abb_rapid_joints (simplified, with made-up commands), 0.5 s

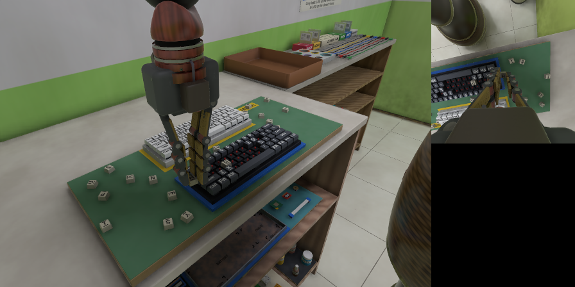R joints -54 21 30 93 1 35 -126, 358 457 92, 0 1 -100, 0 100 1, 14. Torso joints 254. Camera 45 595 364, 72 -43 -54, -53 -85 -3
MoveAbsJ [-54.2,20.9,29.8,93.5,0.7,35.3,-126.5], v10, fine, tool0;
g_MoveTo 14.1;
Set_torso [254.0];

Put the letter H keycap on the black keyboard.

MoveAbsJ [-43.5,13.7,33.0,102.4,-0.3,30.7,-143.6], v300, fine, tool0;
g_MoveTo 13.0;
